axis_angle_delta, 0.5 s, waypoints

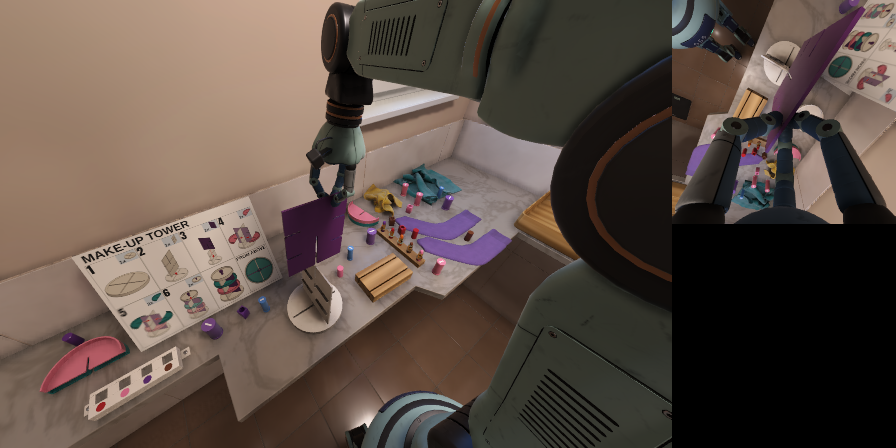R 409 110 401, -5 15 -99, 94 35 0, 0, tips 0 -10 146, 6 4 145, -5 4 145. Base. Head -14 44. Camera 48 190 685, 70 -17 -70, -24 -97 0

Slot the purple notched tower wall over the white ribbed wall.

position: -0.5 0.7 -9.8; rotation: 0.88 0.47 -0.02 0.1; gripper: 2.9; thumb: 0.0 2.5 -1.6; index: -2.8 -1.7 -2.5; middle: 2.8 -1.8 -2.6
base: 0.0 0.0 0.0
